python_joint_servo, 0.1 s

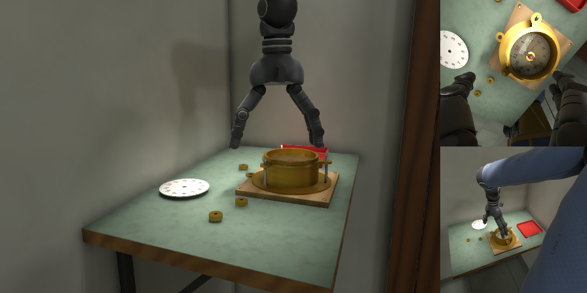R joints 136 14 -121 111 -57 35 -67, 658 38 125, 0 1 -100, -30 -96 0, 152, tips 0 -89 177, 15 89 178, -15 88 178. Torso joints 450. Base. Camera 41 374 279, 92 -31 -23, -33 -94 -3
arm.servo_j([2.365, 0.242, -2.106, 1.939, -0.994, 0.603, -1.176])
arm.gripper.move(0.152)
arm.move_thumb(0.000, -0.089, 0.177)
arm.move_index(0.015, 0.089, 0.178)
arm.move_middle(-0.015, 0.088, 0.178)
torso.move(0.450)
base.move(0.000, 0.000, 0.000)

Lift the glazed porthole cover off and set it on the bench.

arm.servo_j([2.380, 0.278, -2.169, 1.937, -0.984, 0.601, -1.364])
arm.move_thumb(0.000, -0.090, 0.177)
arm.move_index(0.015, 0.088, 0.178)
